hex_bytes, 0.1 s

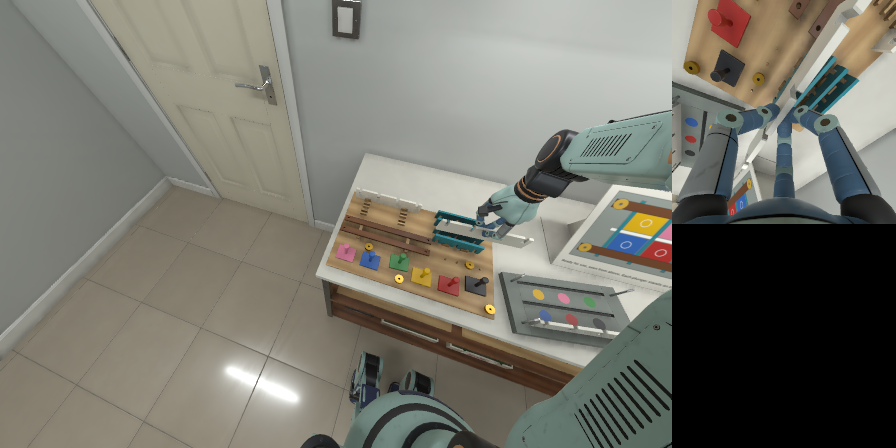R 407 519 316, -3 100 2, 23 -1 97, 2, tips 0 -14 146, 5 4 146, -6 4 144. Base. Head 19 58. Camera 1473, 0 84 54, 100 0 0

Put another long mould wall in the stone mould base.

6AA7717F38088097EBDDD800800800800800800800800800800800800800800
